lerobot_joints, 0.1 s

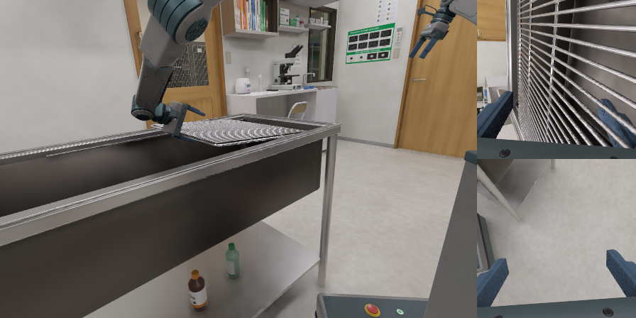R joints 42 11 74 35 -107 106, 720 -251 927, 15 40 -90, 98 -18 8, 110. L joints -8 52 42 -44 73 -30, 397 663 706, 65 -60 -46, -33 33 -89, 95. Torso joints 939. Camera -456 402 867, 94 12 -32, 11 -99 -6
{"right_j1.pos": 42.2, "right_j2.pos": 10.8, "right_j3.pos": 73.9, "right_j4.pos": 34.6, "right_j5.pos": -106.8, "right_j6.pos": 105.7, "right_grip.pos": 100, "left_j1.pos": -7.5, "left_j2.pos": 52.2, "left_j3.pos": 42.0, "left_j4.pos": -44.0, "left_j5.pos": 73.2, "left_j6.pos": -29.6, "left_grip.pos": 87, "t1.pos": 938.9}

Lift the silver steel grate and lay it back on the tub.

{"right_j1.pos": 42.2, "right_j2.pos": 10.9, "right_j3.pos": 74.0, "right_j4.pos": 34.8, "right_j5.pos": -106.8, "right_j6.pos": 105.7, "right_grip.pos": 100, "left_j1.pos": -4.3, "left_j2.pos": 49.7, "left_j3.pos": 39.1, "left_j4.pos": -53.3, "left_j5.pos": 69.8, "left_j6.pos": -28.6, "left_grip.pos": 89, "t1.pos": 939.2}
